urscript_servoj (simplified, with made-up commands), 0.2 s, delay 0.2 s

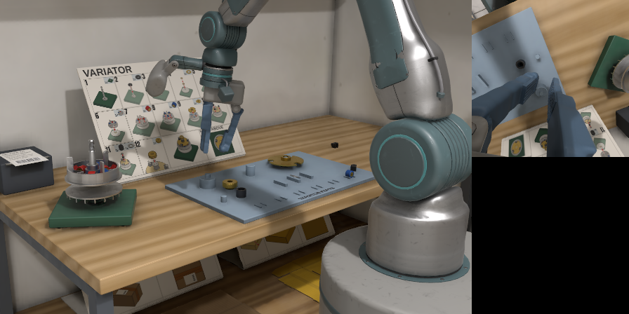R joints 0 18 113 8 45 35, 525 19 126, 8 9 -99, 65 75 12, 22. Torso joints 107. Base. Camera -404 795 460, 71 -65 -28, -68 -74 1
servoj([0.0081, 0.3114, 1.9648, 0.1323, 0.7883, 0.6100])
rq_move(191)
set_torso([0.107])
set_base([0.000, 0.000, 0.0000])

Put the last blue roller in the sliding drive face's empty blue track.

servoj([0.2544, 0.3017, 2.0405, 0.1616, 0.7771, 0.1128])
set_base([0.000, 0.000, -0.0001])
